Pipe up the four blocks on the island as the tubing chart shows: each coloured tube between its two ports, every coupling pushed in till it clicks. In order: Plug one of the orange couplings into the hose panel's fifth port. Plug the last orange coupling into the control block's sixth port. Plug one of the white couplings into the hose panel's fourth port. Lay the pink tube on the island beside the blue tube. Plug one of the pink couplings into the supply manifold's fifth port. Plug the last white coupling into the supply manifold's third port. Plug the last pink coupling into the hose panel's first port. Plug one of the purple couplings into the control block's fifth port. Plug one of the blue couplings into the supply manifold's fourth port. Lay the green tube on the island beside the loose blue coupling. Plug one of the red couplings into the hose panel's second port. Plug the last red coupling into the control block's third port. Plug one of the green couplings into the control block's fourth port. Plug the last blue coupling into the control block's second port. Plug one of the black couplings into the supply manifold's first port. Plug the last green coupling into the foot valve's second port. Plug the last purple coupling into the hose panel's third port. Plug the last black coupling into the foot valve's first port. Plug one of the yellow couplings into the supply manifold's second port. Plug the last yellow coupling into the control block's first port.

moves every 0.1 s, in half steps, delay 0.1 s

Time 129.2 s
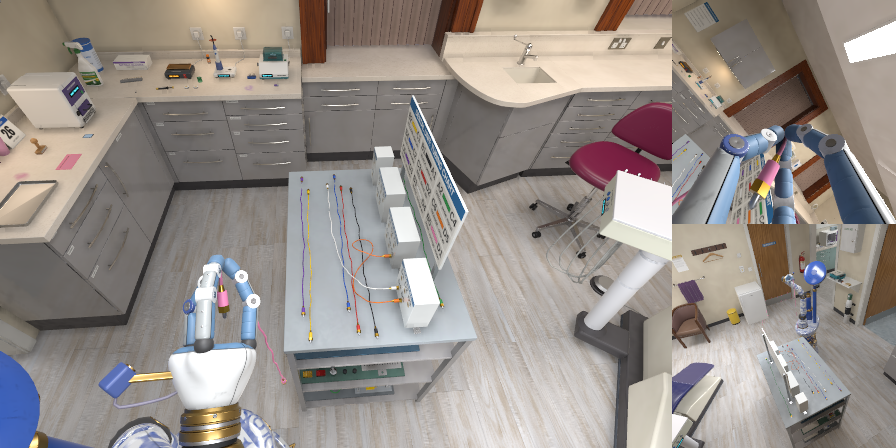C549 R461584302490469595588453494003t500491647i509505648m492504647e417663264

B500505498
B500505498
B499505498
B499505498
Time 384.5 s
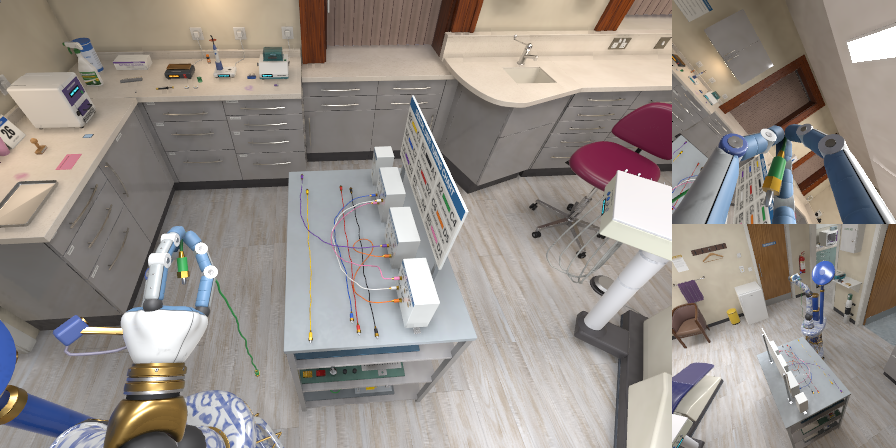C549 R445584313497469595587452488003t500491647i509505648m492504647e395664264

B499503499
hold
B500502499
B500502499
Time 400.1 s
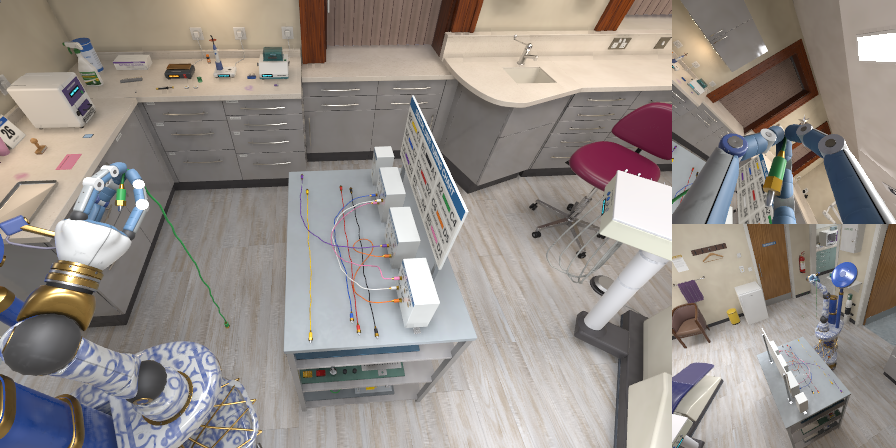C549 R413584345514469594583452472003t500491647i509505648m492504647e355664306

hold
hold
B500501500
B500504498
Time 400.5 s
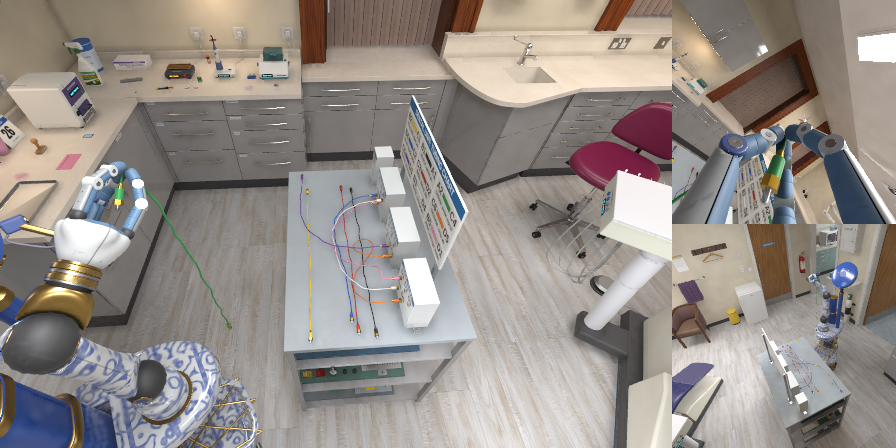C549 R413584345514469594583452472003t500491647i509505648m492504647e355664306

B499507497
B499506498
B500503498
B501503498
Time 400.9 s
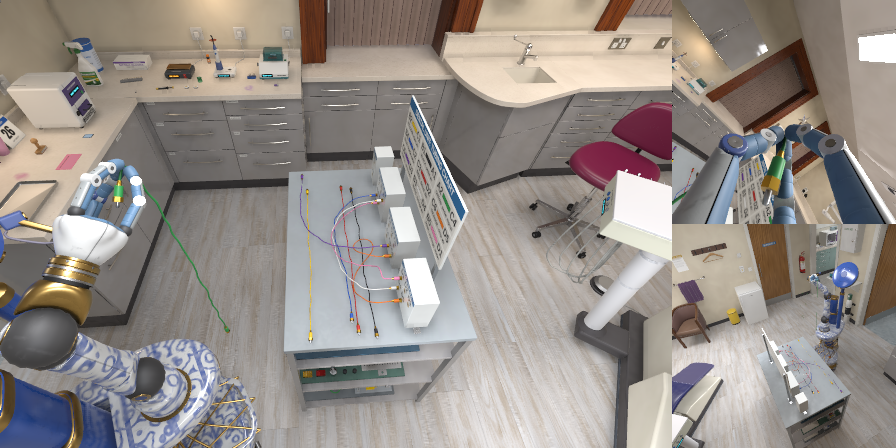C549 R412584347514469594583452472003t500491647i509505648m492504647e353664308

B502505497
B503507496
B504508495
B504508495
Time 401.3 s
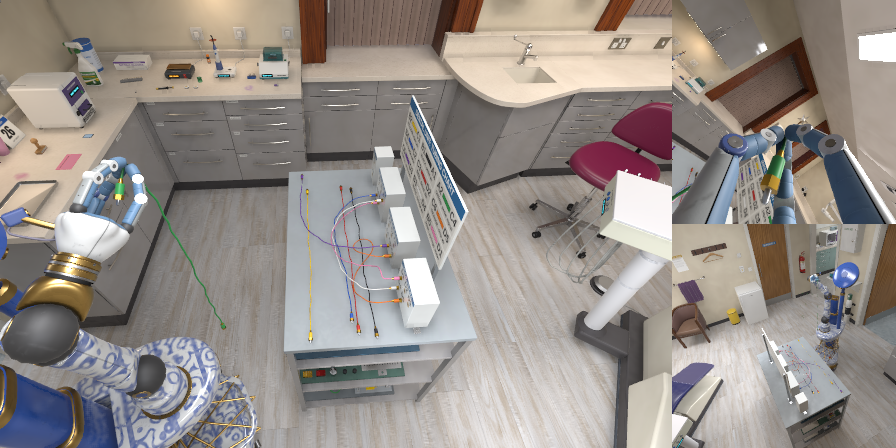C549 R412584348515469594583452471003t500491647i509505648m492504647e353664310

B503508495
B503507496
B502505497
B501503498
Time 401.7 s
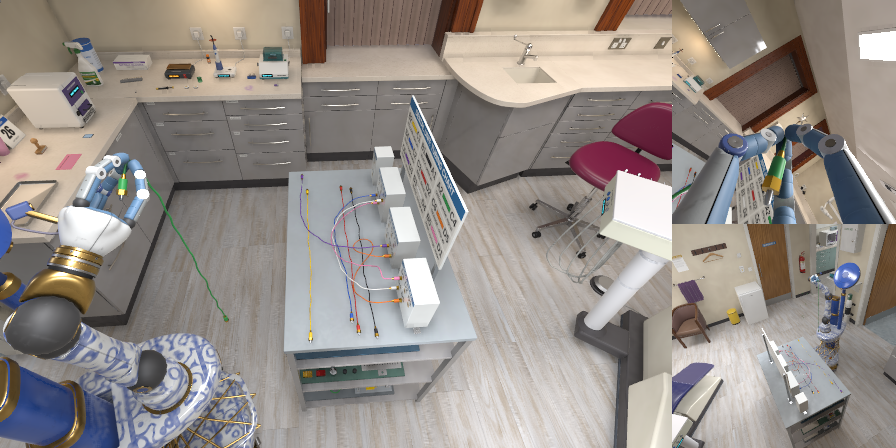C549 R412584351516469594582452470003t500491647i509505648m492504647e353664313

hold
hold
B500501500
hold
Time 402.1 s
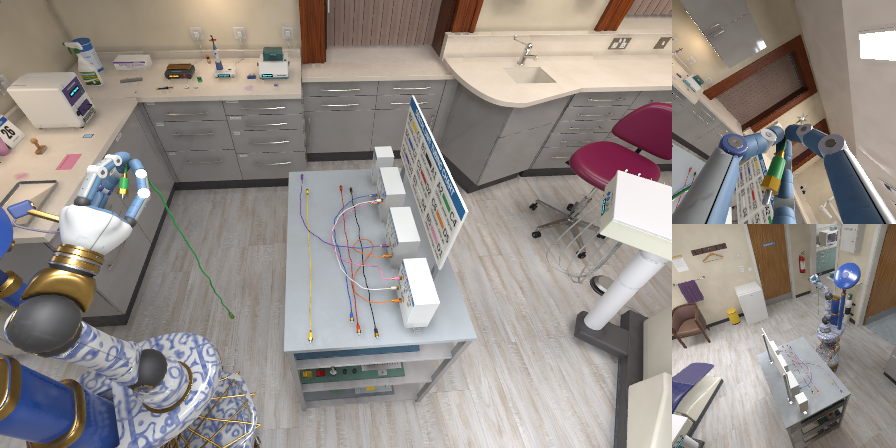C549 R412584351517469594582452470003t500491647i509505648m492504647e352664314

B501501499
B501501499
B501502499
B501503499
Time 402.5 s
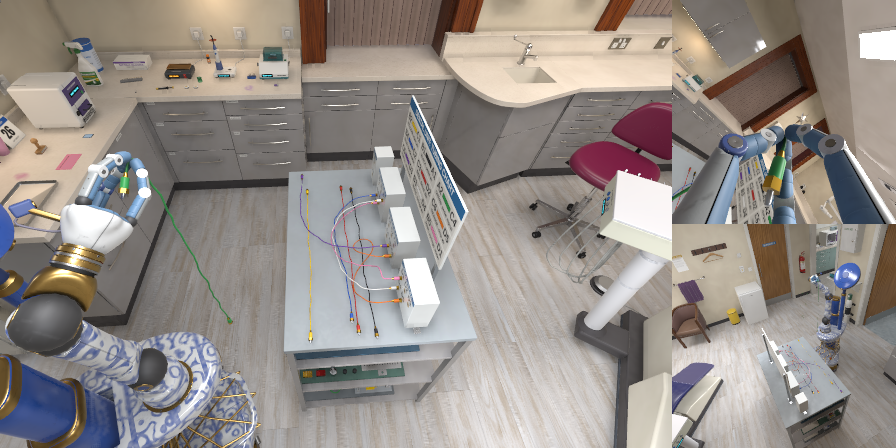C549 R412584352517469594582452469003t500491647i509505648m492504647e352664315

B501503498
B501503498
B501503498
B502503498
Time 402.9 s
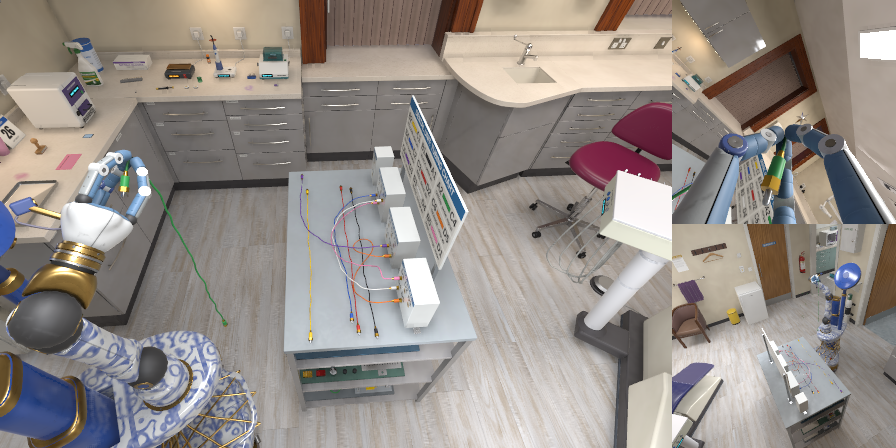C549 R412584353518469594582452469003t500491647i509505648m492504647e352664316

B502504498
B502504498
B501504497
B501504497
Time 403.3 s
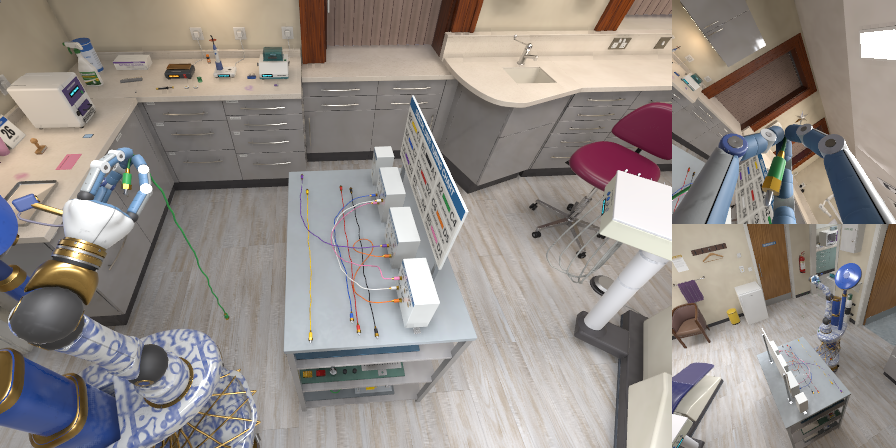C549 R412584354518469593582452468003t500491647i509505648m492504647e352664318

B502505497
B502505498
B502505497
B502505497
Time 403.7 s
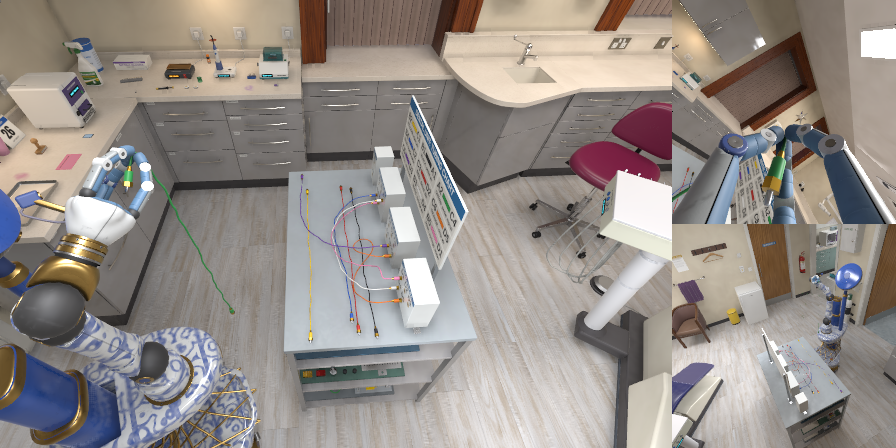C549 R412584356519469593582452468003t500491647i509505648m492504647e352664320

B502505497
B502505497
B502505497
B502505497
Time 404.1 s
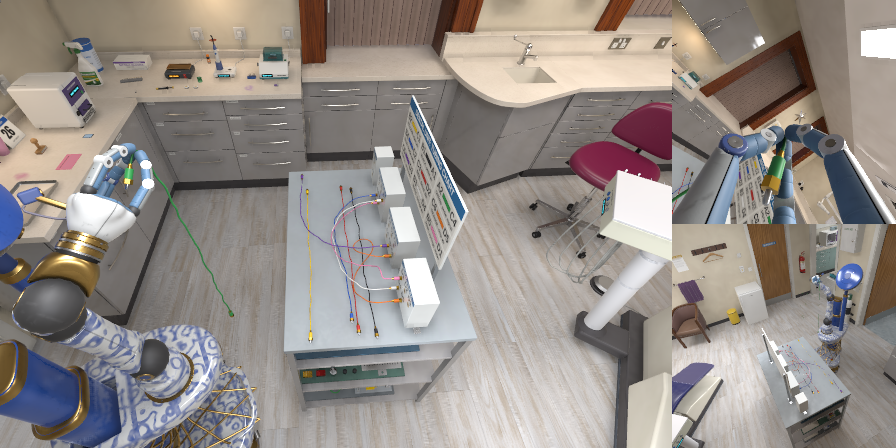C549 R412584358520469593581452467003t500491647i509505648m492504647e351664322

B502505497
B502505497
B502505497
B502505497
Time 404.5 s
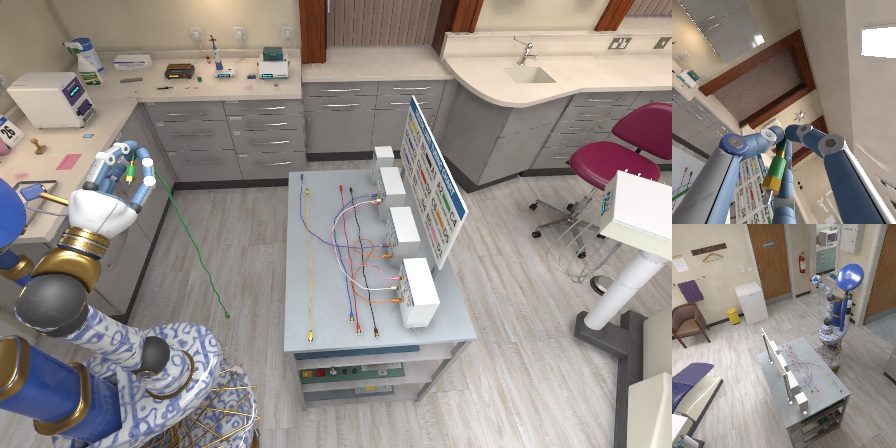C549 R412584359521469593581452466003t500491647i509505648m492504647e351664324

B502505497
B502505497
B502505497
B502504498
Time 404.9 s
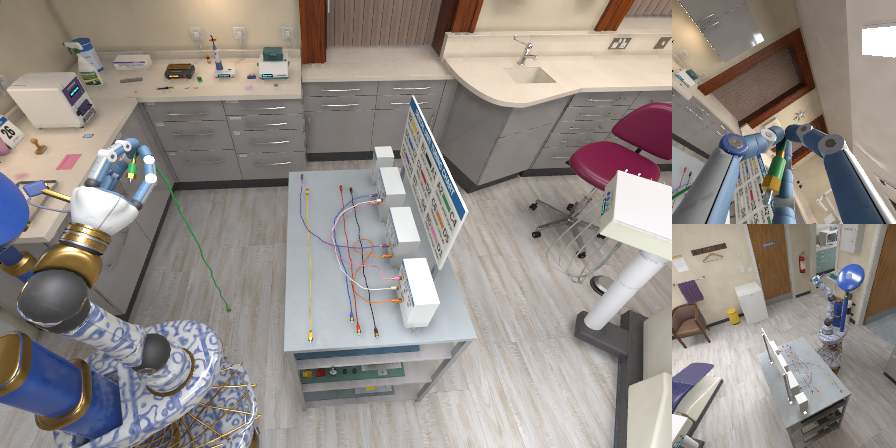C549 R412584361521469593581452465003t500491647i509505648m492504647e351664327

B502504498
B502504497
B502504497
B501504498
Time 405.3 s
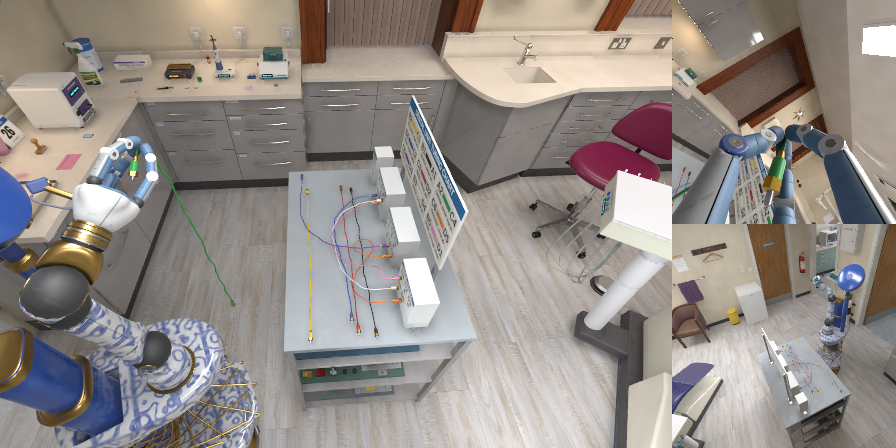C549 R412584363522469593581452465003t500491647i509505648m492504647e351664329

B501503498
B501503498
B501503499
B501503499
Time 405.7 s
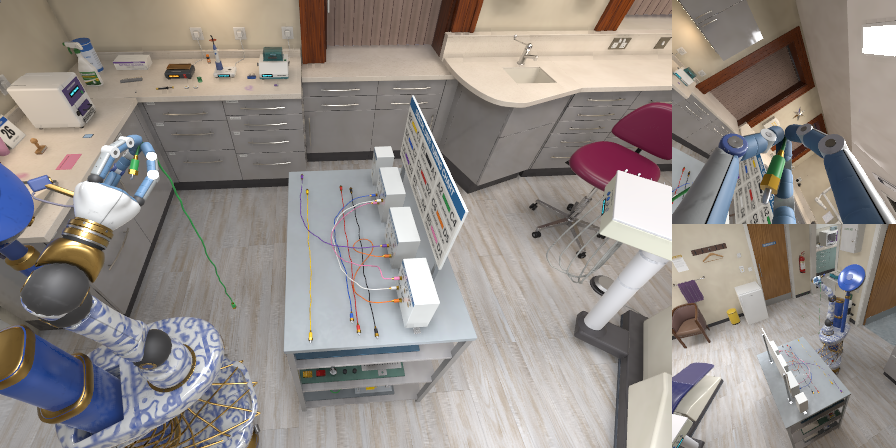C549 R412584363523469592580452464003t500491647i509505648m492504647e350664330

hold
B501501499
B501501499
B501502499
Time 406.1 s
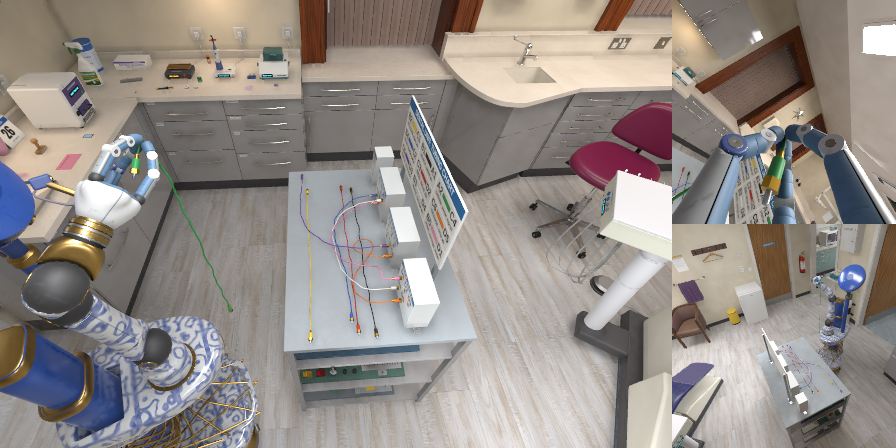C549 R412584364523469592580452464003t500491647i509505648m492504647e351664331

hold
hold
hold
B501502499
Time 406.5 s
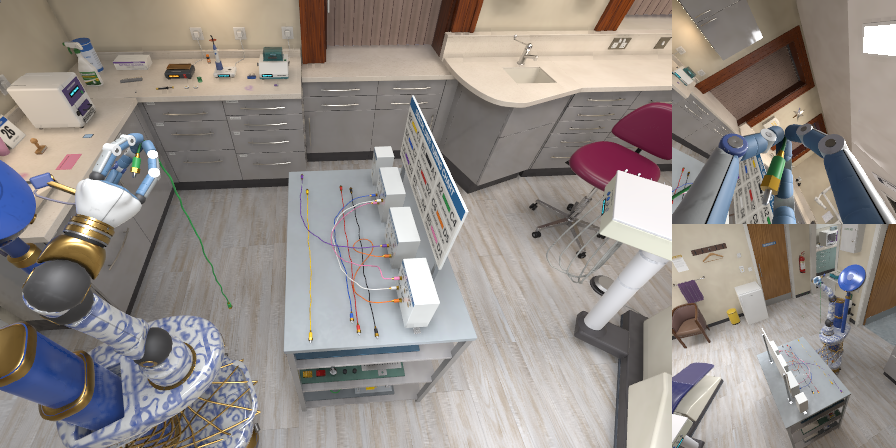C549 R412584365523469592580452464003t500491647i509505648m492504647e350664332

B502504497
B502506496
B503507496
B504509495
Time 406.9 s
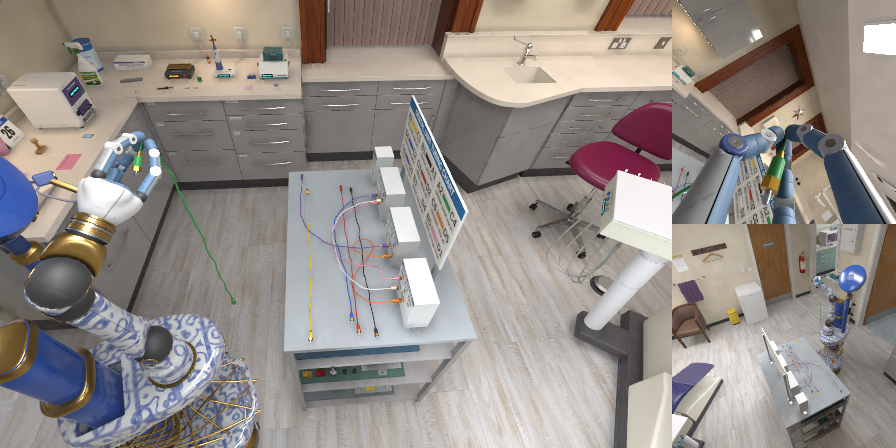C549 R412584366524469592580452463003t500491647i509505648m492504647e350664333

B504509494
B503509495
B503508496
B503507496
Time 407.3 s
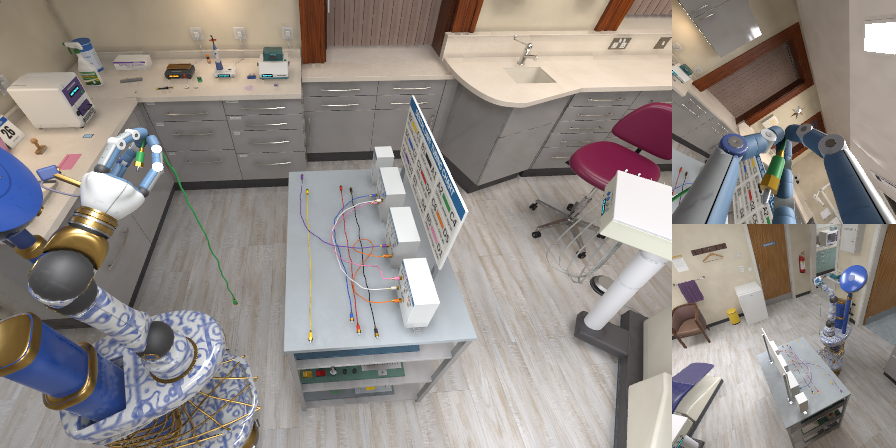C549 R412584369525469592579452462003t500491647i509505648m492504647e350664337

B502505497
hold
hold
B500500499
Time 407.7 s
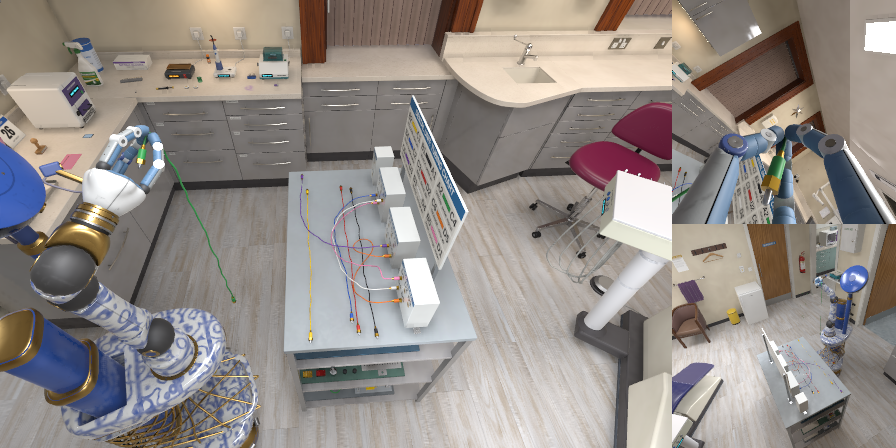C549 R412584371526469592579452462003t500491647i509505648m492504647e350664339

B501501499
hold
B500501499
B500502499
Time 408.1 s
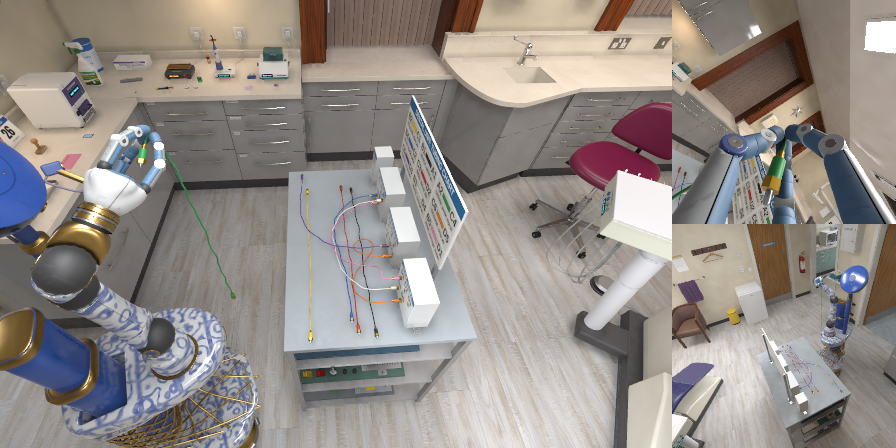C549 R413584371526469592579452462003t500491647i509505648m492504647e350664340

hold
B501502499
B502503498
B502503498
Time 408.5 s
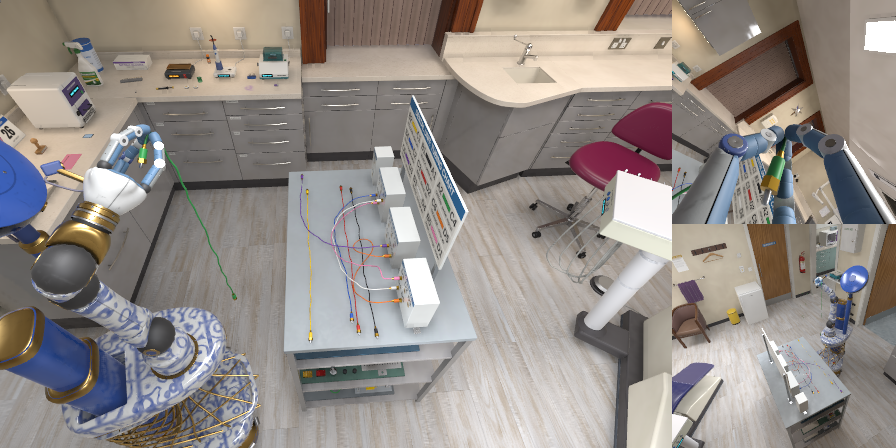C549 R413584371526469591579452461003t500491647i509505648m492504647e350664341

B501503498
B501503498
B501504498
B502504498
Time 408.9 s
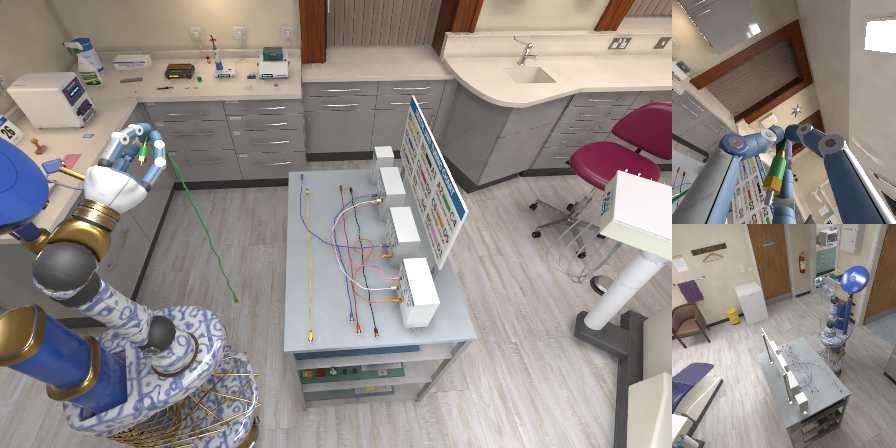C549 R413584372527469591579452461003t500491647i509505648m492504647e350664342

B502504497
B502504497
B502505497
B502505497
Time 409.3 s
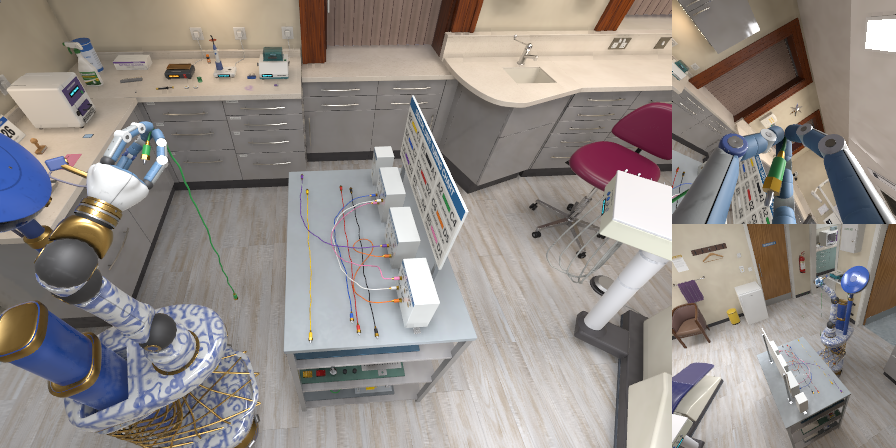C549 R413584374527469591578452460003t500491647i509505648m492504647e350664344

B502505497
B502505497
B502505497
B502505497
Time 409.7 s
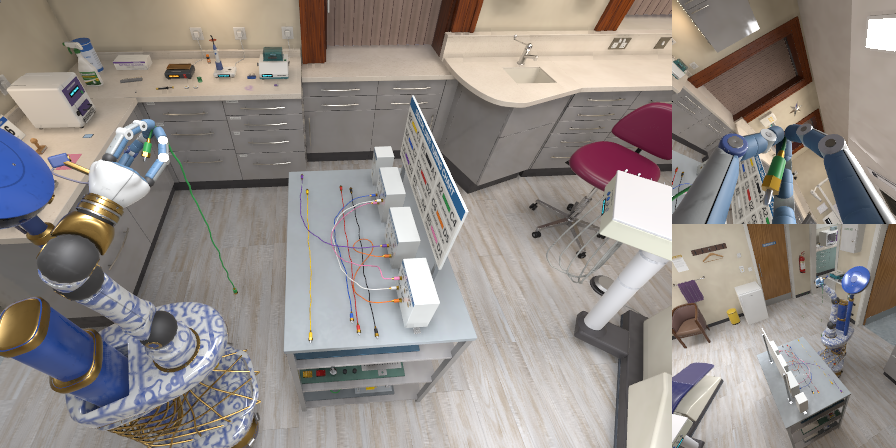C549 R413584376528469591578452460003t500491647i509505648m492504647e350664346

B502505497
B502505497
B502505497
B502505497
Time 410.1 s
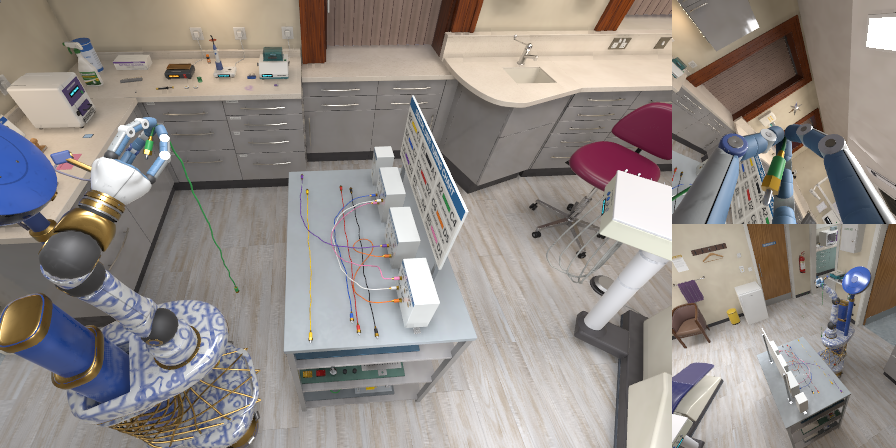C549 R413584377529469591578452459003t500491647i509505648m492504647e350664348

B502505497
B502505497
B502505497
B502505497
